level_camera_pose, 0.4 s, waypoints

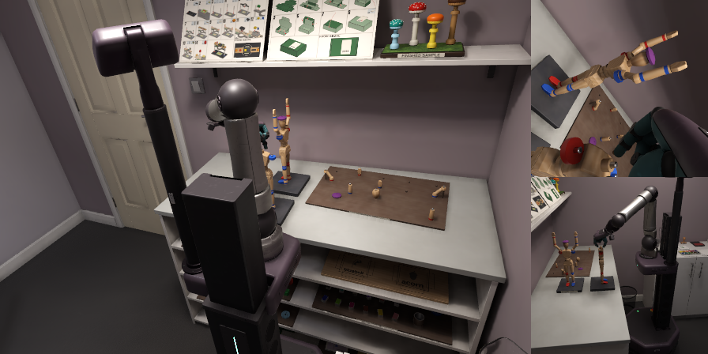R -71 559 1194, 41 89 -21, 55 -5 84, 13, tips 15 27 124, 15 67 126, 6 43 74, -10 40 66, -22 39 59. Base. Camera 859, -5 50 87, 99 10 0
R482640549541589479555495584013t500500500i500500500m500500500r500500500l500500500 B500500500

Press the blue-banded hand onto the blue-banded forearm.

R500639551538591482551496586013i500499500
